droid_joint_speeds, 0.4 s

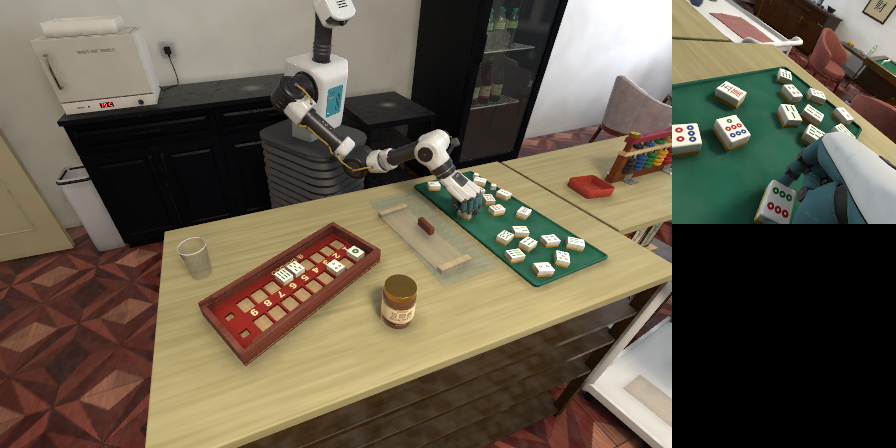R joints 54 -15 78 -10 -79 13, 705 -97 30, 11 19 -98, 99 -10 9, 21, tips 15 21 125, 15 72 126, 6 43 74, -10 40 66, -22 39 60. Torso joints 203. Base. Camera 951 -983 611, -53 61 -60, 77 64 -3

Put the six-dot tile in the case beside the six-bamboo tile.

[0.15, 0.08, 0.19, 0.09, -0.33, -0.03, 0.94, 0.003, 0.021, -0.006, 0.003, -0.022, -0.007, 0.001, -0.001, -0.012, 0.000, -0.001, -0.011, 0.002, 0.000, -0.008, 0.000, 0.000, 0.000, 0.000]
